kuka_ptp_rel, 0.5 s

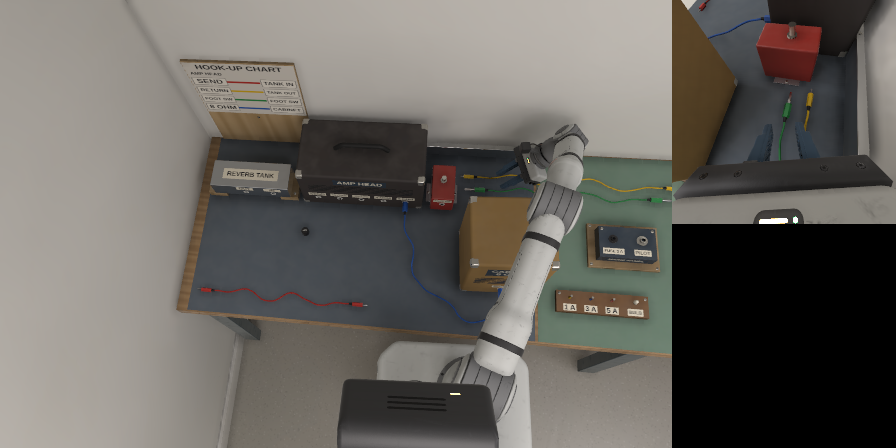R joints 22 75 56 33 78 38, 673 -116 69, -16 64 -75, 97 24 0, 32. Torso joints 597. Base. Camera -47 175 1609, 34 11 -93, 7 -99 -10

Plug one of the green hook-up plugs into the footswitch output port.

PTP_REL {A1 -2.57, A2 1.36, A3 5.12, A4 4.19, A5 -7.49, A6 -0.75}
